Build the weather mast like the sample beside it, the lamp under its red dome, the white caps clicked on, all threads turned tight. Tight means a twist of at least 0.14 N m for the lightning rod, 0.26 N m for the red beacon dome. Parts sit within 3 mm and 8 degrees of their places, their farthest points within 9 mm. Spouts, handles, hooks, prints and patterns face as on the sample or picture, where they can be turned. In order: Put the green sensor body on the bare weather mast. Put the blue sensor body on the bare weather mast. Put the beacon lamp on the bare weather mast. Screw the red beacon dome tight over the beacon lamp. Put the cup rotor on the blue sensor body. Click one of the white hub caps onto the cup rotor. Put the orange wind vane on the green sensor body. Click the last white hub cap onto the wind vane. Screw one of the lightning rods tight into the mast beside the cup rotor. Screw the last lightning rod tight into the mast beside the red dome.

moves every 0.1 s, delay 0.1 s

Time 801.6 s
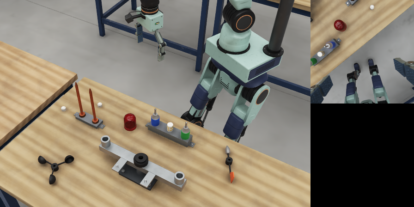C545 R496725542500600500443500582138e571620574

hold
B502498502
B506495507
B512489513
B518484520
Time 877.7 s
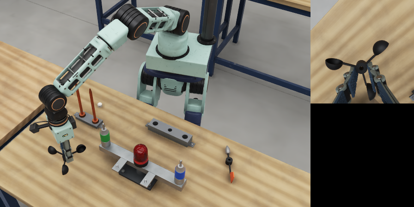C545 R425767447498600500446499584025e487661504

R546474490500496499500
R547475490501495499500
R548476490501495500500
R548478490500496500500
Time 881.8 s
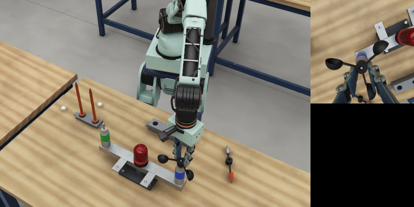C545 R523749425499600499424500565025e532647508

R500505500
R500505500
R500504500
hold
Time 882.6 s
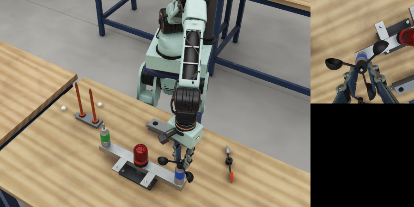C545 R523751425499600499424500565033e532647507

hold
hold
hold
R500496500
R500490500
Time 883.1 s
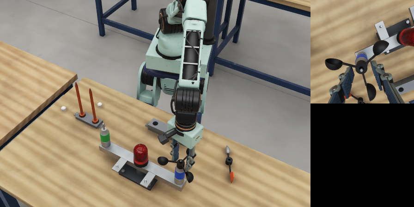C545 R523751425499600499424500565044e532647507

R500479501
R500467501
R494466508
R484476521
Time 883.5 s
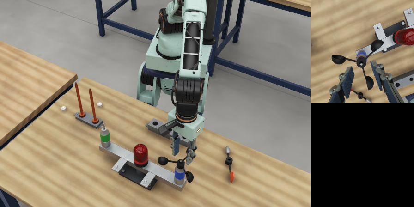C545 R522739427499600499424500565044e531643512

R474488533501501500500
R469497540e492478528
R467503543501501500500
R468506543
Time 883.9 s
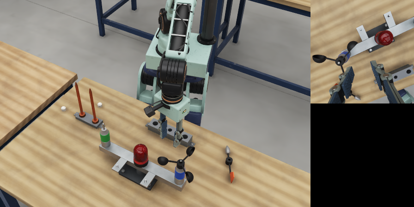C545 R509736443499600499425500566044e527633524

R467508543501501500500
R467510542
R467511542500501500500
R468512542
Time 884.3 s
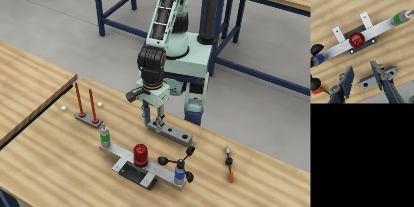C545 R495741462500600499426501567044e522627535

R468512542501501501500
R468513540501502501500
R468515541
R468515541501501500500
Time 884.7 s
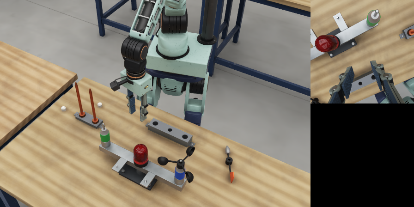C545 R481746480499600499427500568044e517624542

R469515540501501500500
R469516540
R469517540500501500500
R469518540
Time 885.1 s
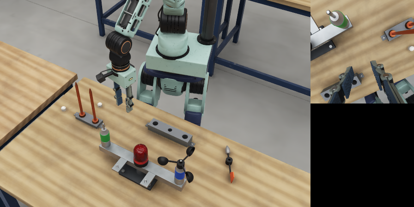C545 R467753498500600499428500569044e512623545

R469520540501501501500
R469520540501501501500
R469521539
R469522538500501500500
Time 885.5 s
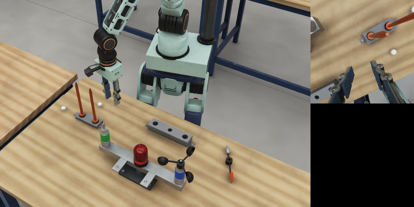C545 R454762516500600500429500570044e504625544

R470524537500502501500
R471526536
R476529531
R481530524501501500500
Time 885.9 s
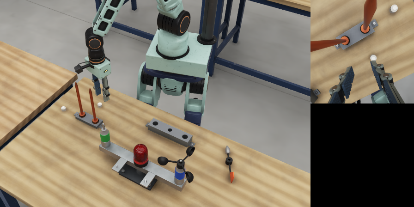C545 R441774532500600500430500571044e490630541

R488526514
R495519506
R499510501500500501500
hold
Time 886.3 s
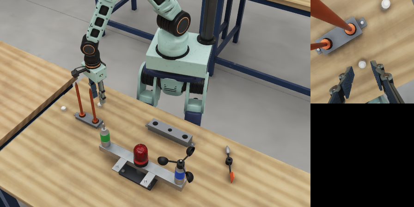C545 R438783536500600501430499572044e481635539

hold
R500500500
hold
R500502500500500500488
R500505500
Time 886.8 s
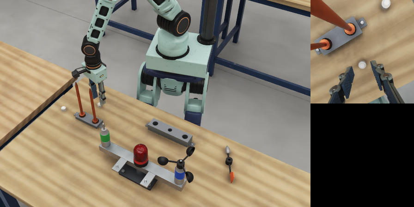C545 R438783536499600501431499572044e481635539

R500510499
R500516499
R500516500
R500512500
